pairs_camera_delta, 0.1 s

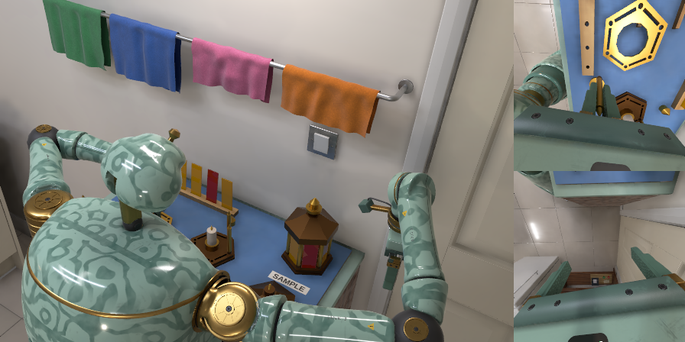R 301 209 1153, -3 80 59, 33 -55 76, 110. L -291 152 1460, -5 80 60, 67 -42 61, 11. Base. Camera 1119, 4 -80 -60

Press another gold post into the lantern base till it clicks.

R: position x=+0 y=+0 z=+0 rotation rx=+0.0 ry=+0.0 rz=+0.1 | L: position x=+49 y=+9 z=-11 rotation rx=-0.1 ry=-1.2 rz=-1.7 grip=-11 | base forward=+0 left=+0 turn_left=+0.0
